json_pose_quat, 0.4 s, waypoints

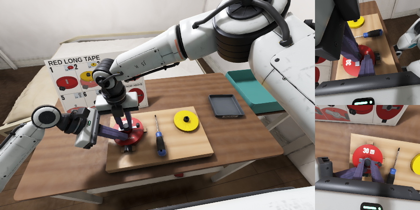R 440 80 885, 0 1 -100, 1 -100 -1, 24. L 401 93 862, 2 -68 -73, -100 -2 -1, 0. Base. Head -8 50. Camera 145 -11 1348, 64 -9 -77, -14 -99 0
{"right": {"position": [0.440, 0.080, 0.885], "rotation": [0.003, -1.000, -0.007, -0.002], "gripper": 0.024}, "left": {"position": [0.401, 0.093, 0.862], "rotation": [0.254, 0.665, -0.651, 0.263], "gripper": 0.000}, "base": [0.000, 0.000, 0.000], "head": [-0.140, 0.872]}

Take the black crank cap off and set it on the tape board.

{"right": {"position": [0.444, 0.044, 0.908], "rotation": [0.003, -1.000, -0.007, 0.000], "gripper": 0.000}, "left": {"position": [0.401, 0.094, 0.854], "rotation": [0.250, 0.668, -0.652, 0.257]}}
